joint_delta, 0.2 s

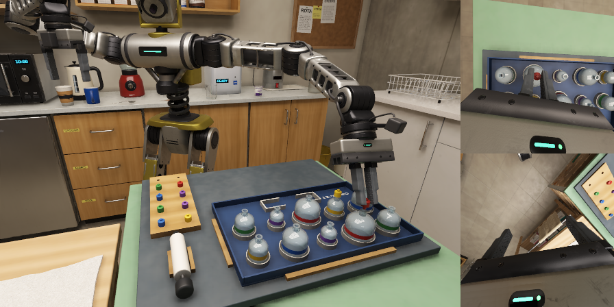R joints 112 31 -89 103 -69 97 -106, 393 -90 1130, 0 0 -100, 0 100 0, 110. L joints 74 81 -92 53 -80 45 -4, 444 710 923, 45 22 -87, 44 -90 0, 14. Torso joints 440. Base. Camera 956 593 1207, -87 -30 -38, -33 94 0

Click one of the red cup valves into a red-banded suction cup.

R500499500499500500500500 L488496498494511489494486 B500500500
